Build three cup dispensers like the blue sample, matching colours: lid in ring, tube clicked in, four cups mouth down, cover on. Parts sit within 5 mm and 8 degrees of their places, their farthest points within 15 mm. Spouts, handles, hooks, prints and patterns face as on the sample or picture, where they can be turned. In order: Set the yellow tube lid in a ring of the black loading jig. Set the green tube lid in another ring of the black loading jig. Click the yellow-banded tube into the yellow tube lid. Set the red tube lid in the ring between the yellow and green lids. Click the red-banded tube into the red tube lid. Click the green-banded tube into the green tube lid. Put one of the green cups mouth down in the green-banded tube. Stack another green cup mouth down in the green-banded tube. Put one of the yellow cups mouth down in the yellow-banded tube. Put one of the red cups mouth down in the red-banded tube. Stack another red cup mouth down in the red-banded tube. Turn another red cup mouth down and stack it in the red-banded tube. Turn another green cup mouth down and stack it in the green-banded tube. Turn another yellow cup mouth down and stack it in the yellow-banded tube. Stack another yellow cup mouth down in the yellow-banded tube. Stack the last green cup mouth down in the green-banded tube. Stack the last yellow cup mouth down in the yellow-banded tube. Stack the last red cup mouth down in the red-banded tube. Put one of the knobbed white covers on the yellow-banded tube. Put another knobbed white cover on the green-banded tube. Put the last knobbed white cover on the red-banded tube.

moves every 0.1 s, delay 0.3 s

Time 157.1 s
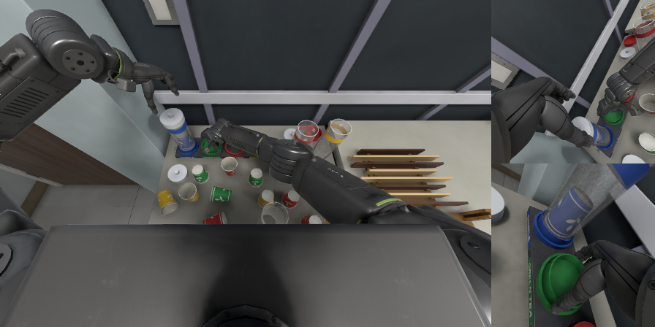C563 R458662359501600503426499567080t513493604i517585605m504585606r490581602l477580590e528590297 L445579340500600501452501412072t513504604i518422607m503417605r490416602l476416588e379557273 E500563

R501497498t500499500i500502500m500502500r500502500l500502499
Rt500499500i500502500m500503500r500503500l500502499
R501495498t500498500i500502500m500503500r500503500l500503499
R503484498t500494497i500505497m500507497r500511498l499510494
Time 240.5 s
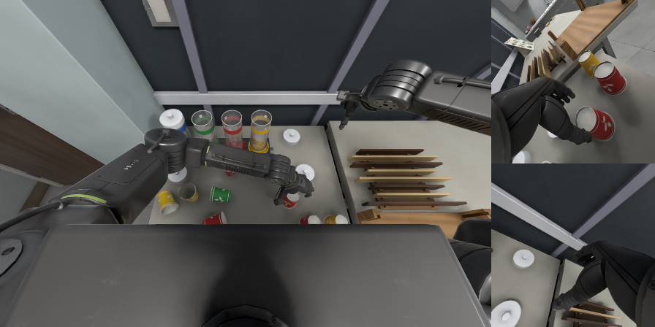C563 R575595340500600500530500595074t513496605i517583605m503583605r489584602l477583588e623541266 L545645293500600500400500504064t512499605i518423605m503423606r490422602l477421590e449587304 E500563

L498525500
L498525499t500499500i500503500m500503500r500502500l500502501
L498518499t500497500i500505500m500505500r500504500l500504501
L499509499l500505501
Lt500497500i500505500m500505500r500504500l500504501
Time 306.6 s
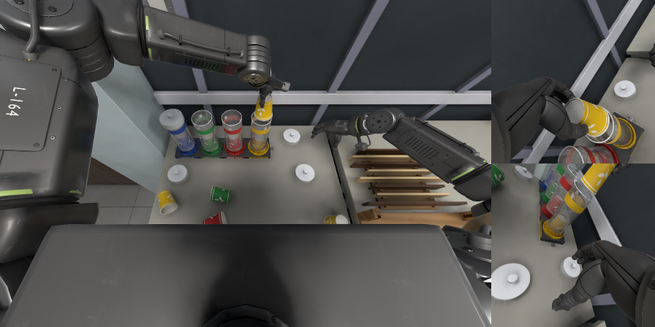C563 R575631340500600501422499563075t513495604i518583605m503584605r489584602l477582589e621572259 L516596359500600500462500408042t513488604i518433605m504434605r490439602l477437592e438528313 E500563

L498508500499500501500
L498518500498500502500
L498529500e508515504
L499535500t501496500i500502500m500502500e507518504
L498536499t500499500i500501500m500501500
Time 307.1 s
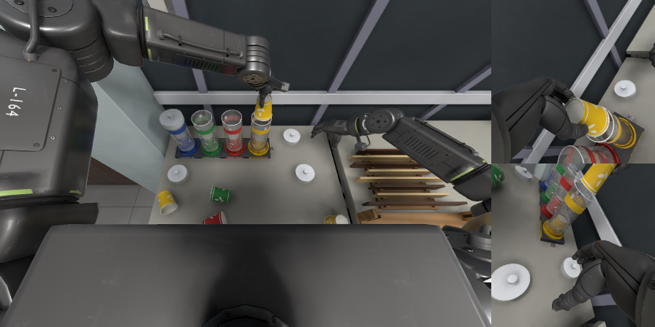C563 R575630340500600501422499563075t513495604i518583605m503584605r489584602l477582589e621572259 L515598359498600499462498408042t513488604i518433605m504434605r490439602l477437592e439529314 E500563

L499533499t500501500i500499500m500499500r500499500l500499500
L499522498t500501500i500499500r500498500l500498500e502520503
Lt500502500i500498500m500498500r500497500l500497500
Lt500503500i500497500m500497500r500497500l500497500
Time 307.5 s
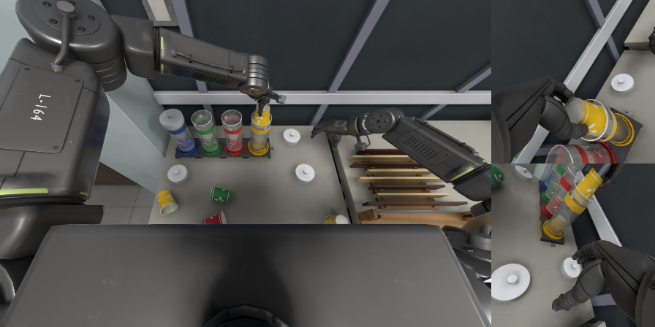C563 R574630340500600501422499563075t513495604i518583605m503584605r489584602l477582589e621572259 L515609359498600498462497408043t513489604i518433605m504434605r490439602l477437592e441536315 E500563

Lt500506500i500494500m500494500r500493500l500493500
Lt500506500i500494500m500493500r500488500l500488499
hold
hold
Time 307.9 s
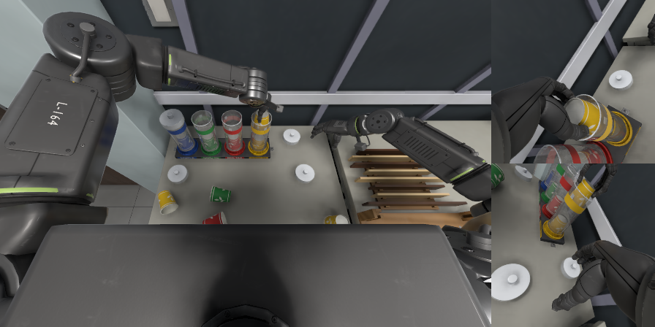C563 R575631340500600501422499563075t513495604i518583605m503584605r489584602l477582589e621572259 L515614359498600498462497408050t513492604i518429605m504430605r490435602l477433592e441539315 E500563

hold
R501494490498495500500t500503500i500496500m500496500r500496500l500497501 L492490497500501500500
R503491479496491501500t500505500i500494500m500494500r500494500 L483481495500502500500t500502500i500498500m500498500r500498500l500499500
R507495462494486501500t500505500 L467479491500503499500t500507500i500492500m500492500r500492500l500494498
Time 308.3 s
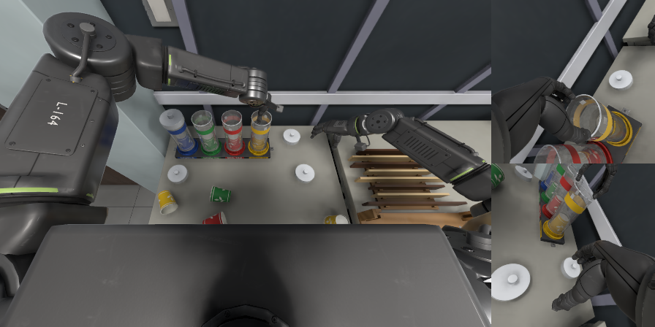C563 R574631340500600501422499563075t513495604i518583605m503584605r489584602l477582589e621572259 L515613359498600498462497408059t513496604i518425605m504425605r490425602l477423591e441539315 E500563

R510502449493484502500m500499500 L453483488t500508500
R512509442493482502500t500506500i500496500m500498500 L444486485500502499500l500496498e447486484
R512512440492482502500t499501500i500499500m500499500 L440488485500502500500r500498500l500498499e446487480
R512515440491481502500 L440488484500502500500e445488475
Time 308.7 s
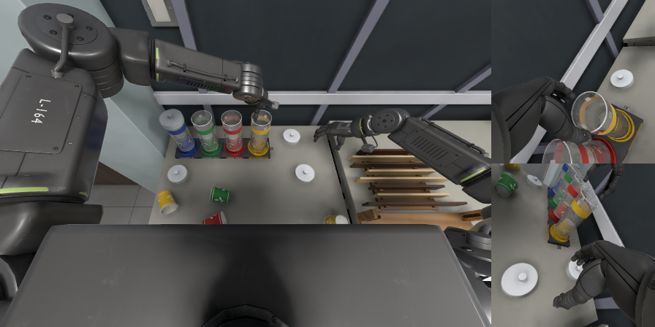C563 R577630329499600495414502552065t513501605i518578605m503578605r489578602l478576591e623567254 L506608357498600498459498409071t513502604i518419605m503419605r490419602l477419589e430535313 E500563

R512517440491481502500i500502500 L440488484500502500500e445492471
R511519440491480502500t500499500 L440489484500502500500e447492467
R510518441491480502500 L440488483500503500500e449494463
R508515441491480502500 L440488483e451495459
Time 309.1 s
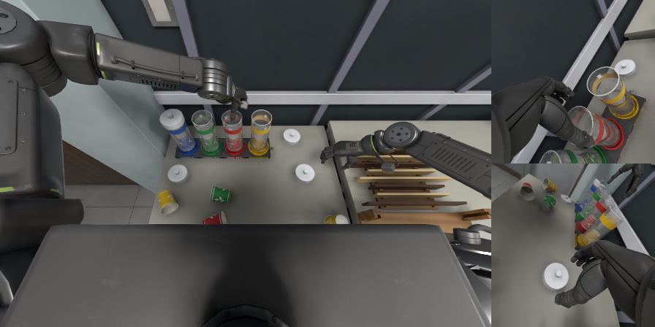C563 R581634309499599485405503531062t512502605i518577605m503577605r489578602l478576591e627559247 L486603352499600499457499410075t513505604i518417605m503417605r490417602l477418589e410530305 E500563

R507511441491480502500 L440487483500503499500e451504454
R506507442491480502500 L440488483e453511451
R504504444491480502500 L442488483500502499500e458515450
R503506453492483501500 L450491485500502500500
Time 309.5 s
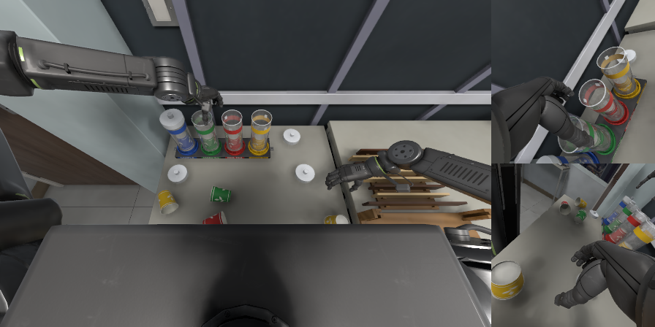C563 R584640291500597477401503510063t513502605i518577605m503577605r489578602l478576591e628554244 L468599348499600500455499411075t513505604i518417605m503417605r490417602l477418589e392529291 E500563

R502509465494487501500 L461494488500503500500
R502508479 L477498493
L489499497
L497500499
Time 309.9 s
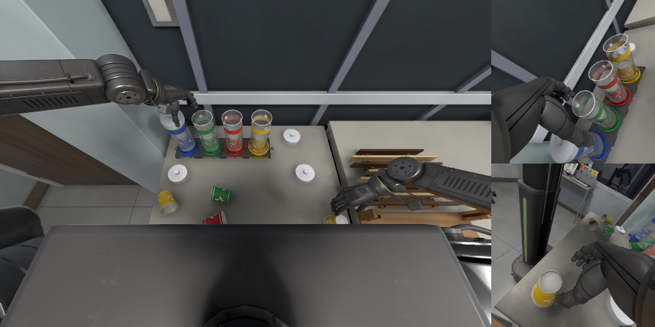C563 R586642273504595468401501488063t513502605i518577605m503577605r489578602l478576591e629551243 L449596343501600500453501412075t513505604i518417605m503417605r490417602l477418589e380534275 E500563

hold
hold
R500507499
R500516499
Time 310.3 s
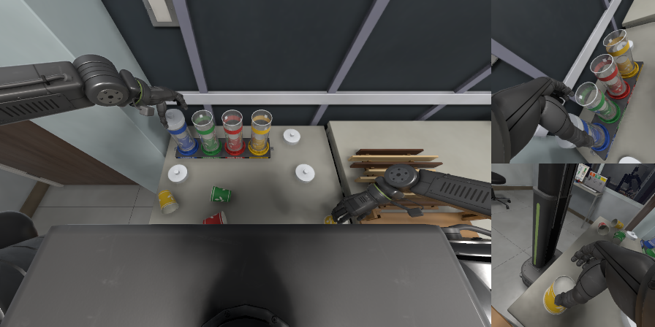C563 R586644269505594466401500484063t513502605i518577605m503577605r489578602l478576591e628552243 L445596342500600500451500413075t513505604i518417605m503417605r490417602l477418589e378535273 E500563

R500522499500499500500
R501524500
R501523500
R500521500t500502500i500496500m500497500r500496500l499497501
